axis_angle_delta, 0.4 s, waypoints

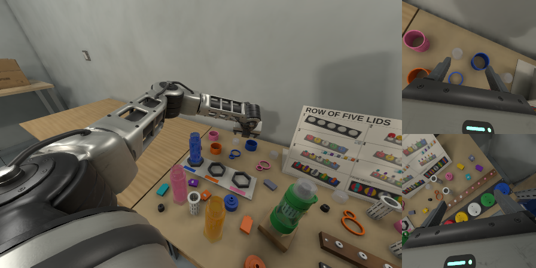R 460 -359 1109, 49 -9 -86, -17 -99 0, 110. L 652 295 910, 57 27 -78, 43 -90 0, 81. Base. Head 44 33. Camera 103 62 1274, 60 58 -55, 70 -71 0

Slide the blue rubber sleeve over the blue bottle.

left position: 5.5 -2.6 -5.0; rotation: 0.35 -0.84 -0.42 7.0
base: 0.0 0.0 0.0
